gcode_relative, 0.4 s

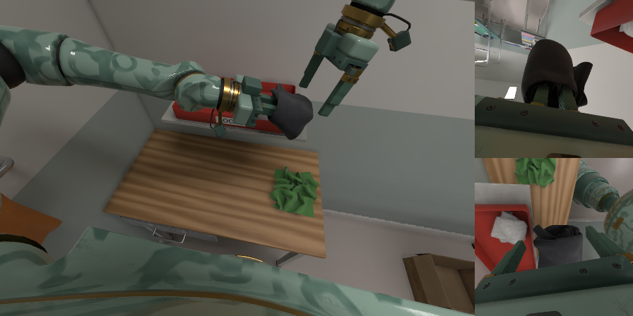R 469 -85 1309, -18 23 -96, -95 -29 11, 110. L 440 -25 1283, 26 -92 -31, 96 27 1, 17. Base. Head 11 54. Camera 92 15 1554, 57 12 -81, 20 -98 0

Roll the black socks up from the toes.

T1 G91 G1 X-18.3 Y16.8 Z-27.2 A0.8 B-0.7 C-0.2 S110.0
T2 G91 G1 X-0.6 Y0.2 Z0.2 A0.0 B0.0 C0.0 S14.2
